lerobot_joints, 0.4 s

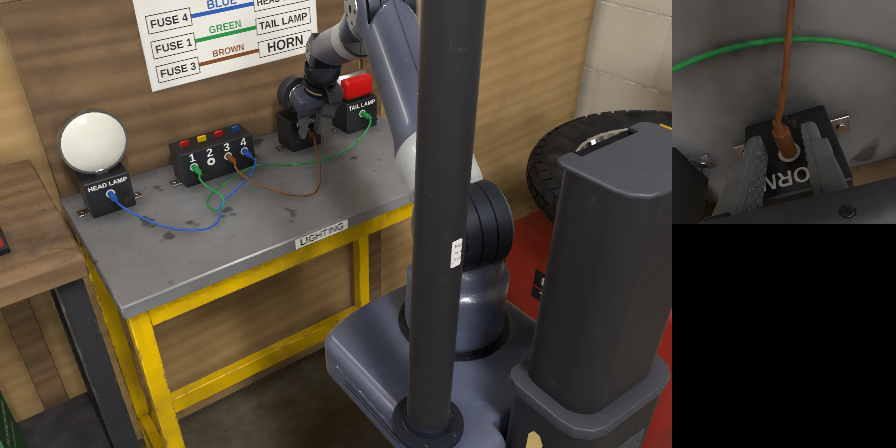R joints 15 57 56 8 45 -20, 710 -152 905, 38 0 -93, 0 100 0, 30. Torso joints 499. Base. Camera -443 515 1541, 70 -44 -56, -55 -83 -4
{"j1.pos": 15.1, "j2.pos": 57.4, "j3.pos": 56.4, "j4.pos": 8.2, "j5.pos": 45.1, "j6.pos": -19.5, "grip.pos": 27, "t1.pos": 498.9, "forward.pos": 0.0, "left.pos": 0.0, "turn_left.pos": 0.0}

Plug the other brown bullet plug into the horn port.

{"j1.pos": 15.2, "j2.pos": 56.0, "j3.pos": 57.3, "j4.pos": 8.1, "j5.pos": 45.7, "j6.pos": -19.5, "grip.pos": 29, "t1.pos": 499.0, "forward.pos": 0.0, "left.pos": 0.0, "turn_left.pos": 0.0}
